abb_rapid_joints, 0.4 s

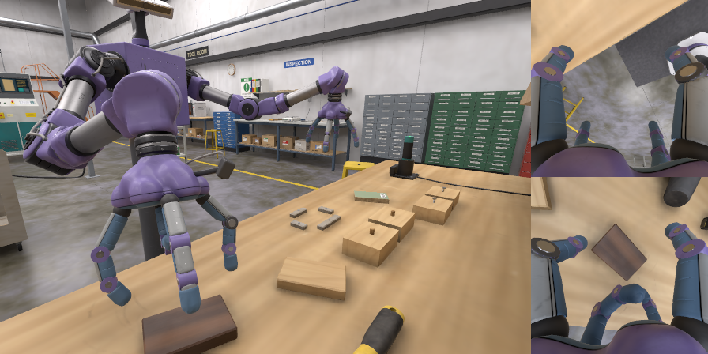R joints 30 44 76 66 -113 157, 644 -668 76, 25 -23 -94, -68 -74 0, 135, tips 0 -85 179, 109 0 179, 0 70 179, 26 0 114. L joints 64 1 48 53 -150 141, 764 307 162, -3 15 -99, -11 -98 -15, 195, tips 0 110 179, 110 0 179, 0 -110 179, -110 0 179. Camera 885 -952 321, -32 91 -26, 94 33 0
T_ROB_R: MoveAbsJ [30.1,43.8,75.6,65.9,-112.7,157.0], vmax, fine, tool0;
T_ROB_R: g_MoveTo 135.1;
T_ROB_R: Set_thumb [0.0,-84.9,178.5];
T_ROB_R: Set_index [109.5,0.0,179.0];
T_ROB_R: Set_middle [0.0,69.8,179.2];
T_ROB_R: Set_ring [25.8,0.0,113.5];
T_ROB_L: MoveAbsJ [64.3,0.7,48.0,52.6,-150.0,141.5], vmax, fine, tool0;
T_ROB_L: g_MoveTo 195.4;
T_ROB_L: Set_thumb [0.0,109.8,178.8];
T_ROB_L: Set_index [109.9,0.0,178.8];
T_ROB_L: Set_middle [0.0,-109.8,178.8];
T_ROB_L: Set_ring [-109.9,0.0,178.8];

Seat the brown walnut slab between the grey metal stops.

T_ROB_R: MoveAbsJ [28.3,42.7,73.9,62.7,-107.9,154.5], vmax, fine, tool0;
T_ROB_R: g_MoveTo 134.8;
T_ROB_R: Set_thumb [0.0,-84.8,178.6];
T_ROB_R: Set_index [109.4,0.0,179.0];
T_ROB_R: Set_middle [0.0,70.1,179.3];
T_ROB_R: Set_ring [25.7,0.0,114.1];
